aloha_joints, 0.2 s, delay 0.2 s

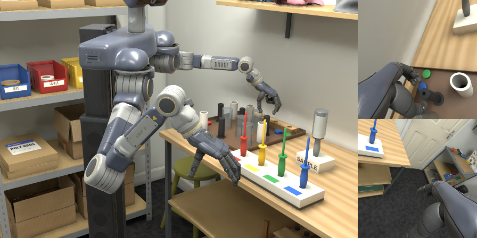R joints 92 53 -46 113 65 -102 -6, 363 -435 217, 0 0 -100, 100 0 0, 96, tips 15 -12 123, 21 106 124, 4 106 125, -13 107 122, -28 104 102. L joints 80 79 -89 86 76 -53 4, 522 434 124, 0 0 -100, -100 4 0, 45, tips 15 -17 124, 24 -76 125, 6 -77 125, -10 -40 66, -21 -39 60. Torso joints 586. Base. Camera 454 -1413 731, -18 92 -34, 98 19 1
[1.400, 1.374, -1.557, 1.504, 1.326, -0.925, 0.078, 0.47, 0.015, -0.017, 0.124, 0.024, -0.076, 0.125, 0.006, -0.077, 0.125, -0.010, -0.040, 0.066, -0.021, -0.039, 0.060, 1.611, 0.918, -0.801, 1.980, 1.128, -1.777, -0.099, 1.00, 0.015, -0.012, 0.123, 0.021, 0.106, 0.124, 0.004, 0.106, 0.125, -0.013, 0.107, 0.122, -0.028, 0.104, 0.102, 0.586, 0.000, 0.000, 0.000]

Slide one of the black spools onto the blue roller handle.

[1.402, 1.371, -1.559, 1.508, 1.321, -0.924, 0.081, 0.42, 0.015, -0.021, 0.124, 0.023, -0.072, 0.125, 0.006, -0.073, 0.125, -0.010, -0.041, 0.066, -0.021, -0.039, 0.060, 1.611, 0.918, -0.801, 1.981, 1.128, -1.777, -0.099, 1.00, 0.015, -0.012, 0.123, 0.021, 0.106, 0.124, 0.004, 0.106, 0.125, -0.013, 0.107, 0.122, -0.028, 0.104, 0.102, 0.586, 0.000, 0.000, 0.000]
